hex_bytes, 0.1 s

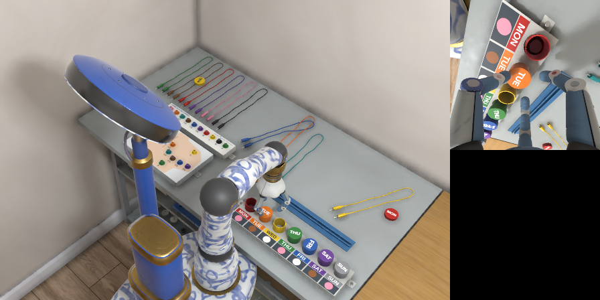R 165 1418 1095, -1 100 -1, 68 1 74, 56, tips 0 -36 147, 31 18 146, -32 18 146. Base. Camera 1487, 1 73 69, 100 -2 0

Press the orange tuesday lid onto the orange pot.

7F386382480080080099C800800800800800800800800800800800800
